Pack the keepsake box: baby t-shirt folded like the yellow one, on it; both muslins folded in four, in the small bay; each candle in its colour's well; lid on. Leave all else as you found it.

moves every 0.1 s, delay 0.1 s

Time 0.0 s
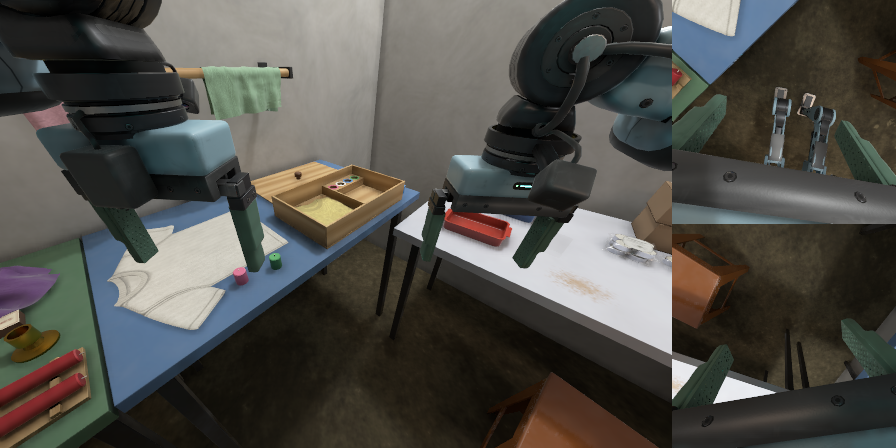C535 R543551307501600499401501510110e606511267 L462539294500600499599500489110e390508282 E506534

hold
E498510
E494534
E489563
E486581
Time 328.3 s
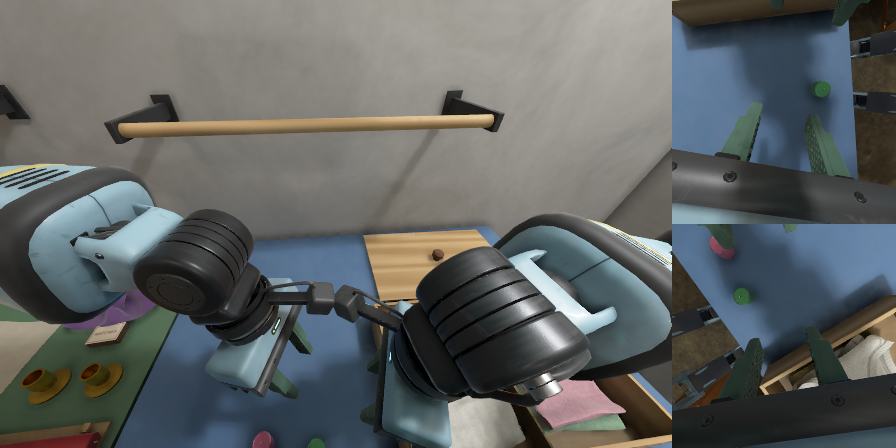C538 R509587276475597506525500597044e596550292 L485587282530595492475500403044e392522285 E500538

L501500500 B492507543
B494505530
B497503516
hold
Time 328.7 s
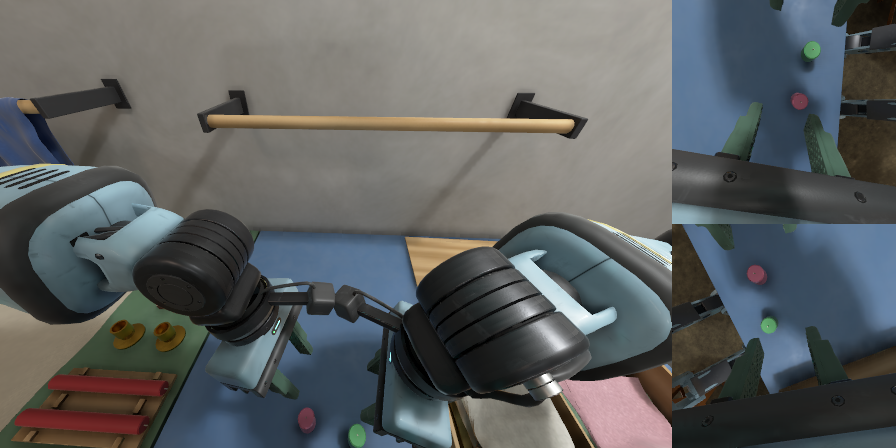C538 R509587276475597506525500597044e595550293 L485587282530595493475500403044e391522285 E500538

hold
hold
hold
hold
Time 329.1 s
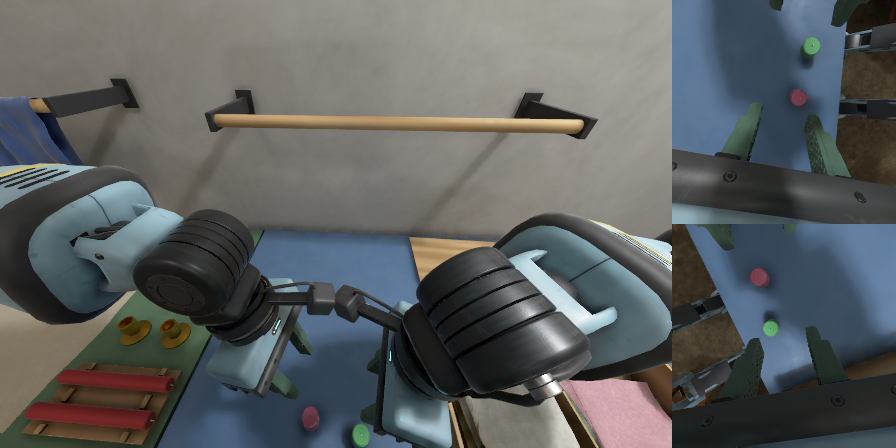C538 R509587276475597506525500597044e595550292 L485587282530595492475500403044e391522285 E500538

hold
hold
R500506498 L501506498
R499512496 L502511496
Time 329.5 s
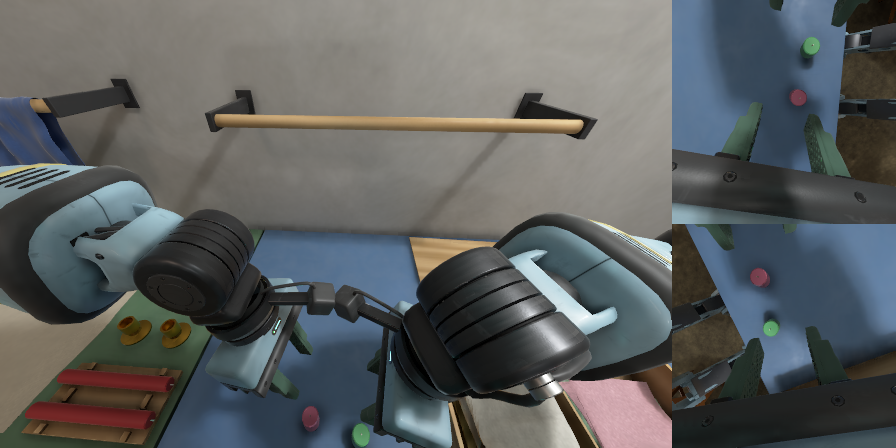C538 R509588276475597506525500597044e596550292 L485588282530595493475500403044e392522285 E500538

R498516495 L502516494
R498518495 L503518493
R498520494500501500500 L503521492500501500500
R498521493 L503521492
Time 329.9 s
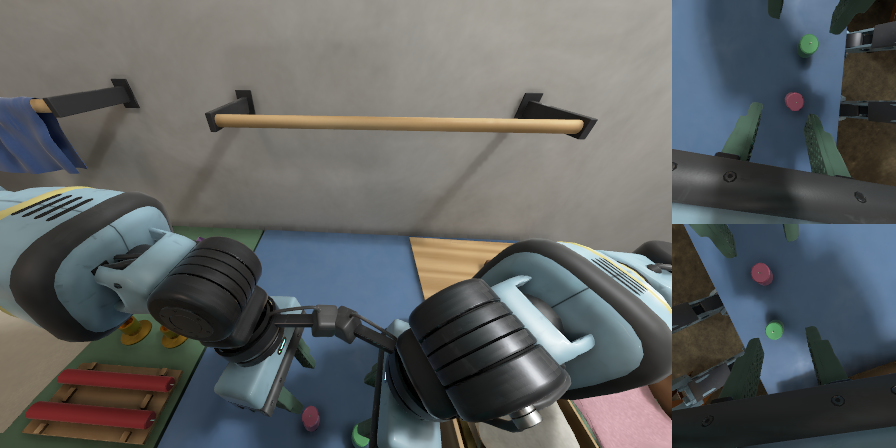C538 R508596273475597506525500597044e595556292 L486596279530595492475500403044e394526288 E500538

R497521493 L503521493e507509506
R497520494 L503519493e507508506
R498517495500501500500 L502517494e506508505
R499514496 L501514495e505507504
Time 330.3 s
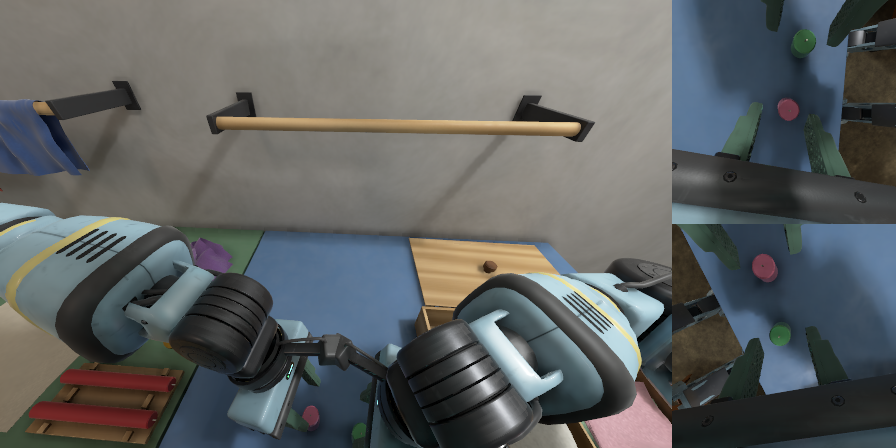C538 R507605271475597506526500597044e593562292 L487605276530595492474500403044e397531290 E500538

R499508498 L501507497
hold
L500500500
hold
hold
